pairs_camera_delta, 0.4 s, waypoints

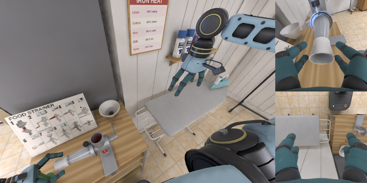R 205 -24 411, 0 74 67, -88 32 -35, 112, tips 19 -66 131, 19 66 131, -19 66 131, -19 -66 131. L -383 360 475, 76 -8 64, 46 77 -45, 64, tips 19 41 131, 19 -39 131, -19 -41 131, -19 42 131. Base. Camera 749, 0 -74 -67

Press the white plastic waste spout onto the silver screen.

R: position x=-2 y=+0 z=+0 rotation rx=+0.0 ry=+0.0 rz=-0.1 | L: position x=-29 y=+3 z=-18 rotation rx=+1.2 ry=-3.9 rz=+4.0 grip=-1 thumb thumb_x=+0 thumb_y=-1 thumb_z=+0 index index_x=+0 index_y=+0 index_z=+0 middle middle_x=+0 middle_y=+1 middle_z=+0 ring ring_x=+0 ring_y=-2 ring_z=+0 | base forward=+0 left=+0 turn_left=+0.0
